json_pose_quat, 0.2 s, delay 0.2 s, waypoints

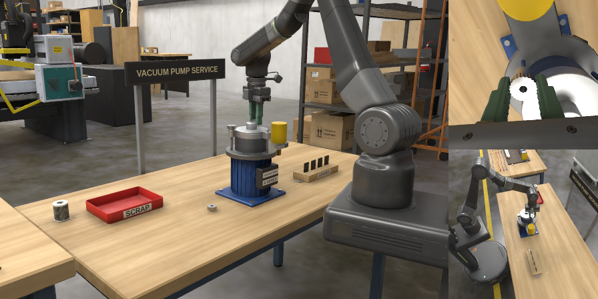R 538 -246 251, 0 0 -100, -87 50 0, 28. Base. Camera -97 1036 514, 50 -83 -25, -86 -51 0
{"arm": {"position": [0.538, -0.246, 0.251], "rotation": [0.001, 0.501, -0.865, -0.001], "gripper": 0.028}, "base": [0.000, 0.000, 0.000]}

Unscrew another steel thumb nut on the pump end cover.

{"arm": {"rotation": [-0.002, 0.696, -0.718, 0.001], "gripper": 0.019}}
